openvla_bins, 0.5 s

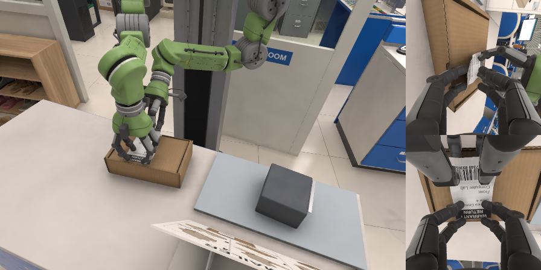R -178 52 652, -6 74 67, 98 19 -12, 31, tips 19 -24 147, 18 23 147, -18 23 147, -18 -23 147. L -164 -13 700, -20 96 -18, -7 -20 -98, 17, tips 18 17 146, 18 -17 147, -18 -20 146, -18 16 146. Base. Camera 573, 6 -73 -68

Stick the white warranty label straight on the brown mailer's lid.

128 128 128 128 128 128 65 127 129 128 128 128 128 128 129 129 128 128 128 152 105 145 128 128 127 35 128 128 128 128 128 128 128 130 128 128 128 128 128 128 128
